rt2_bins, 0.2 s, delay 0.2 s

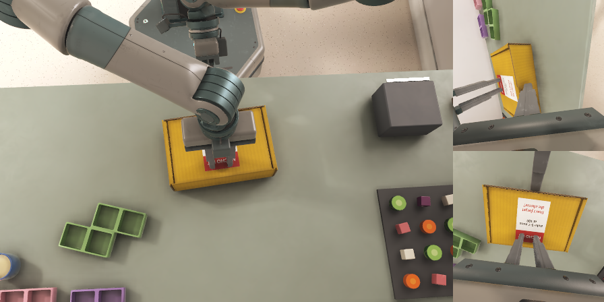R 719 -3 87, 14 -1 -99, 3 100 0, 26. L 586 -1 52, 74 -2 -67, -67 2 -74, 0. Base. Camera 922 -28 899, -26 5 -96, 16 99 1

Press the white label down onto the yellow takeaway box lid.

0 113 128 127 129 130 128 203 128 128 128 128 128 128 255 128 128 128
